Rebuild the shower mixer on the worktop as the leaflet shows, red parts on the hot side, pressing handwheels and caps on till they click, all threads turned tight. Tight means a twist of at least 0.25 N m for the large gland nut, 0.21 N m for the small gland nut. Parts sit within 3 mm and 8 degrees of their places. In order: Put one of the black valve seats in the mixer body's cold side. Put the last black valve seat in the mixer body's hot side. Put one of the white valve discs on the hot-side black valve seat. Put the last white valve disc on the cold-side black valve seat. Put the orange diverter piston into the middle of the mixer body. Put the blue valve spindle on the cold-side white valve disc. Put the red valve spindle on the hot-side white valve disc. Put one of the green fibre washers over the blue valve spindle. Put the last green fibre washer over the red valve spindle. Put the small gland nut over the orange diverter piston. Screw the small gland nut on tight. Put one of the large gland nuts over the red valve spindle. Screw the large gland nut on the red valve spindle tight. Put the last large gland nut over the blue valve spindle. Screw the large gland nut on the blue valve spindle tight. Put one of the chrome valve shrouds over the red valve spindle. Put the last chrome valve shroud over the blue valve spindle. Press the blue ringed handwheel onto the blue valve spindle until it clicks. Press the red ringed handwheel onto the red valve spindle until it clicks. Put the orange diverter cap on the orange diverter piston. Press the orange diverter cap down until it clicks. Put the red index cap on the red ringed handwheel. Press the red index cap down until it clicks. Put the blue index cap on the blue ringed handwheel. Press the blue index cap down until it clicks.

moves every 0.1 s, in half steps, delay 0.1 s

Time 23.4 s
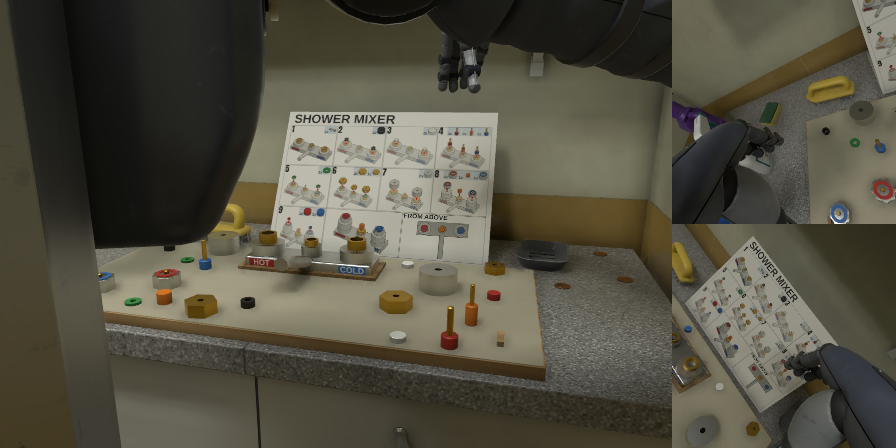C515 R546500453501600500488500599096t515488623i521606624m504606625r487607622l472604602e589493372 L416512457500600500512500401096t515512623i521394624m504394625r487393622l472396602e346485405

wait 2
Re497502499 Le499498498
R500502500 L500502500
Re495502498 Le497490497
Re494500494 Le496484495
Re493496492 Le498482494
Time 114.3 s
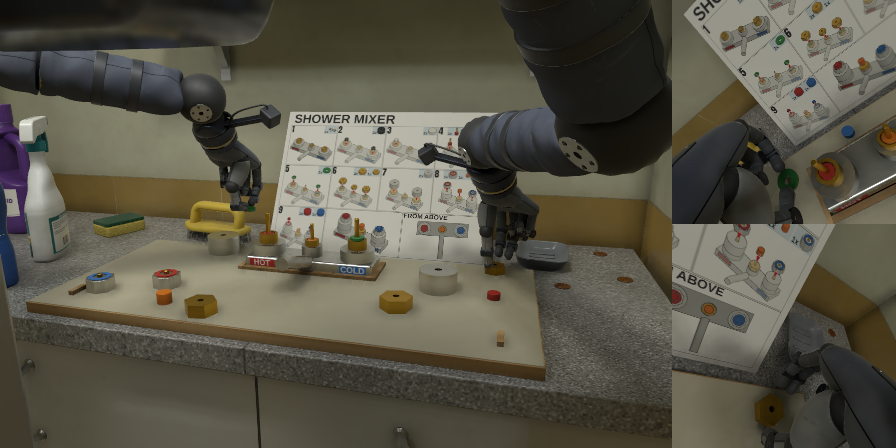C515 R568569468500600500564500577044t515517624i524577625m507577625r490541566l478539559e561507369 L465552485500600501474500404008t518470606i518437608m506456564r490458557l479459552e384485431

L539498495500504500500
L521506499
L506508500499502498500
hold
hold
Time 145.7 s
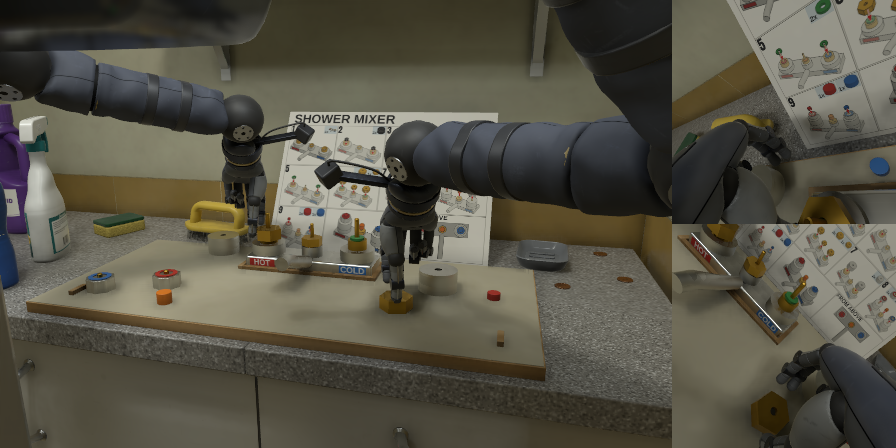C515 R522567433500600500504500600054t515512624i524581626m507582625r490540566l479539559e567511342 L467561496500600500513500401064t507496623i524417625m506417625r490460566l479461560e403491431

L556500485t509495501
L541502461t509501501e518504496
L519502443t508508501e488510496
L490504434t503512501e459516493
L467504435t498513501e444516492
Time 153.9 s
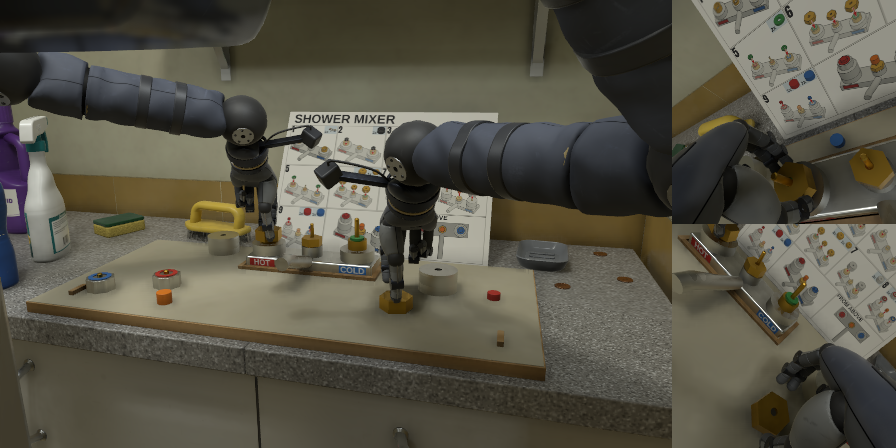C515 R522567433500600500504500600054t515512624i524581626m507582625r490540566l479539559e567511342 L472561484499600500494500400033t526479624i522428626m505434624r490460558l479460553e399493430

L499500498500516500500
Lt487468489i498517495m501512495r499499499l500499499
hold
L498500501500506500500t487469488i498516495m502513495r500498499l500499499
L498500501500518500500
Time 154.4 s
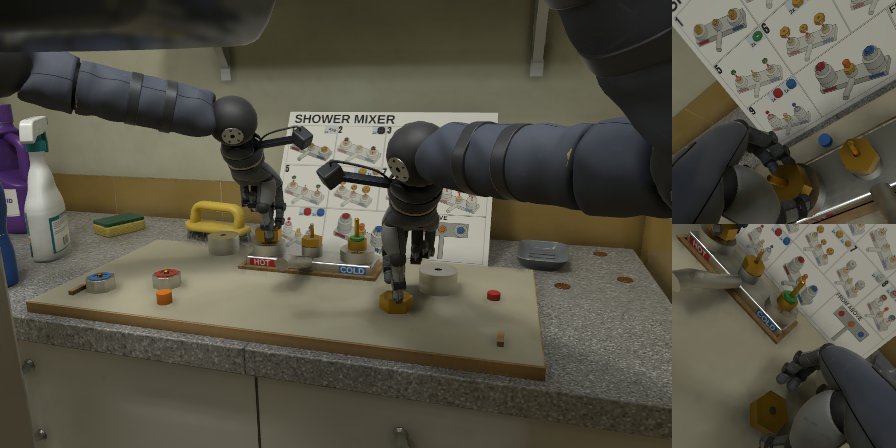C515 R523567433500600500504500600054t515512624i524581626m507582625r490540566l479539559e567511342 L473561484500600501482500402030t523477624i524431625m504431625r490458556l478459551e395491431

L498500501500526500500t485469488m502514495
L498500501500520500500
L496500501t483469488i498514496
hold
hold
R500514500499498498500t500505500i500495500m500495500 L496498501t491484496i499507498m501508497
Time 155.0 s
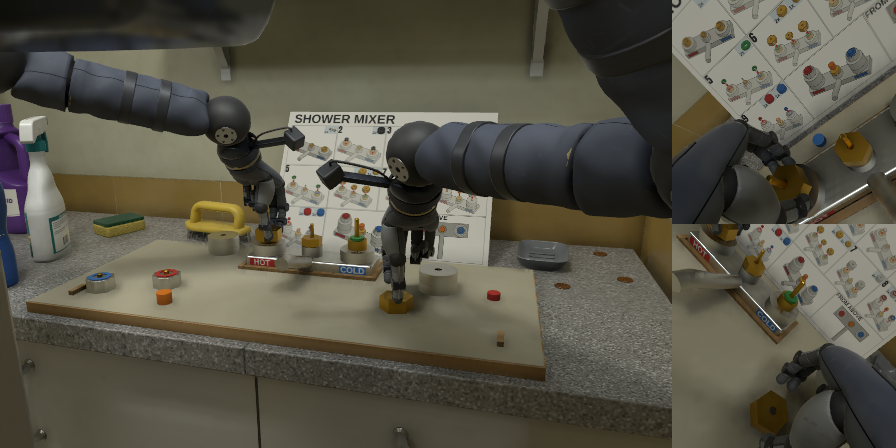C515 R523567433500600500504500600054t515512624i524581626m507582625r490540566l479539559e567511342 L473561484500600501470501405030t524477624i524432625m505430625r490457556l478458551e394490431

R500526500 L496496501t501500500i500501500m500501500
R500526500t500505500i500495500m500495500 Lt500502500i500499500m500499500
R499518498t500504500i500495500m500495500 Lt499502500i500497500m500497500
Rt500504500i500494500m500495500 Lt498503500i500496500m500496500
Ri500494500m500495500 L496498501500502500500t495507500i500492500m500492500r500501502l500501501
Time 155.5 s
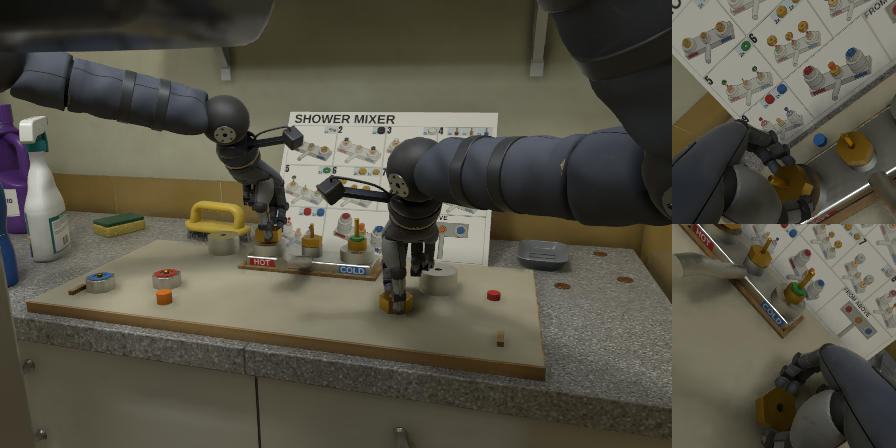C515 R523572433500600500503500600042t515518624i524575626m507575625r490540566l479539559e566512342 L473561484500600501469500405035t526480624i525430625m505428625r490457556l478458551e393489431

Rt500499500i500499500m500495500 L486490503t492516500i500485500m501485500r500503503l501502505
Rt500504499i500498499m500499499 L472478503t490520499i499484500m501485500r500502506l501502505
Rt501514498i499494499m499496499r500500498l500501498 L453464505t494511500r500501504l501502504
Rt502522496i499490498m499493498r500500497l500500497 L437452507t498503500m501496500l500500504
R498490501500498500500t502522495i499489497m499491497r500500497l501500497 L425442509t500498500r500500502
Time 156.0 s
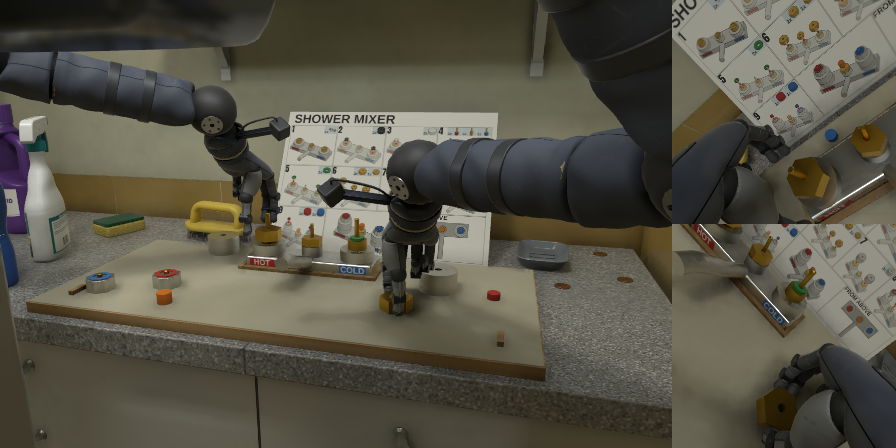C515 R523572433500600500503500600037t515519624i524571625m506572625r490540566l479539559e566512342 L467556485500600501468501405073t516499624i524411625m505411625r490460561l479461556e387487431

R499480503t502522495i499487497m500489497r500500497l501500498 L420440508498498501500t500498500l500500502e426454494
R498464511500496500500r500500497l501501498 L427446508r500500502l500500501
R493454523500494500500r500500497l500500498 L439460506r500500502
R486450547500494500500r500500497l500500498 L459482503
R480450566500494500500 L476502504500500500500r500500502
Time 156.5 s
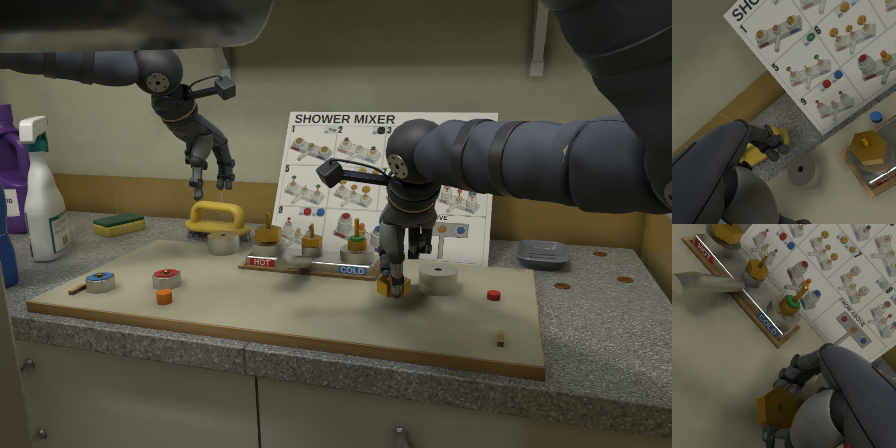C515 R522565436500600500500500600035t515521624i524571625m506571625r490540561l479540555e568511344 L447542487500600500469500405072t515497624i524410625m506410625r490460564l478461559e368477429

R477452575500492500500r500501497l500501498 L491510503
R476456578500492500500e480488577
R476456578500494500500e478486577
R477456575500494500500
R478460571500492500500r499501499l500501499
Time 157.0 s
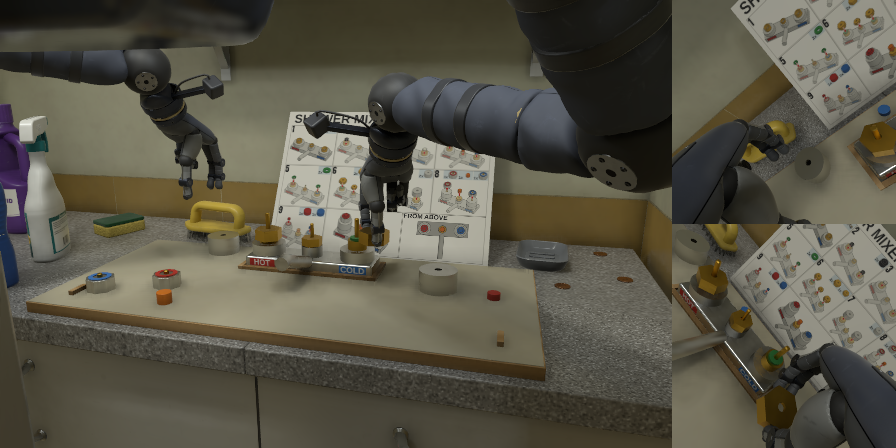C515 R516553456500600500494500600035t515521624i524571625m507571625r490541557l479540552e562509364 L444543488500600500469500405072t515497624i524410625m506410625r490460566l478461559e366476428

R478466565500492500500
R482482553500494500500
R489498537502494499500r500502499
R496504518
R498504505
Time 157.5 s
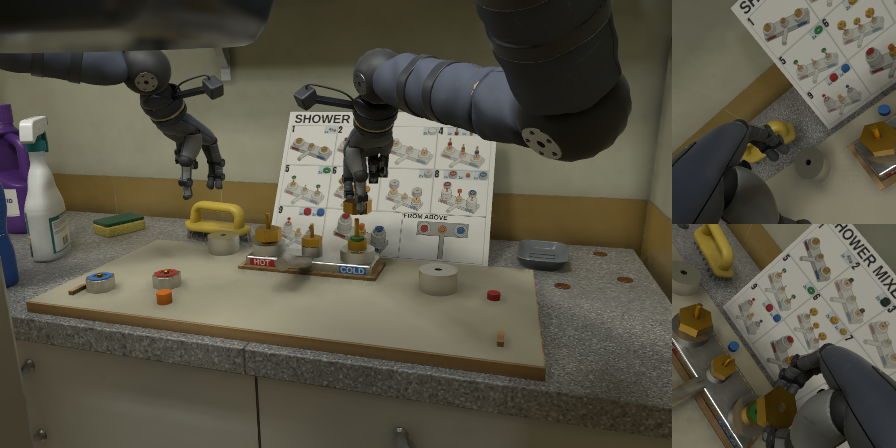C515 R511547472501600499487501599035t515521624i524571625m507571625r490542556l478541551e555505379 L444543488500600500469500405072t515497624i524410625m506410625r490460566l478461559e366477428

R500504500
hold
hold
hold
hold
hold
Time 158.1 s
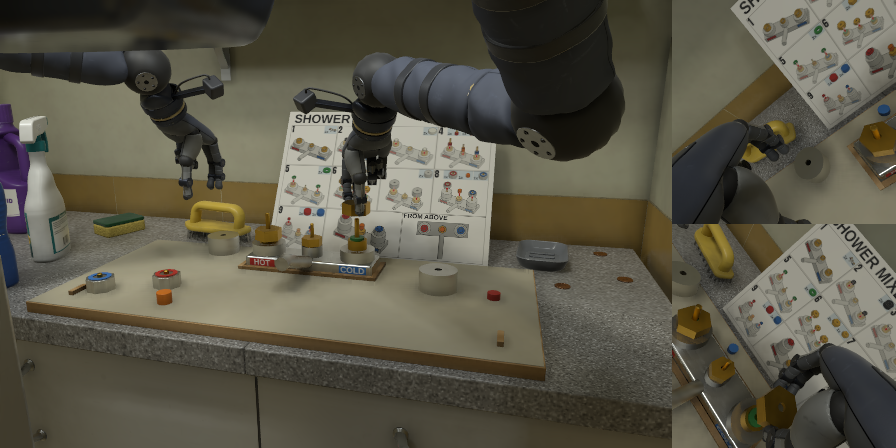C515 R511547472501600500487500599035t515521624i524571625m507571625r490543556l478541551e555505379 L444543487500600500469500405072t515497624i524410625m506410625r490460566l478461559e366477428

hold
L502500499
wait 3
R501500497501498502500
R502504499
R502510499
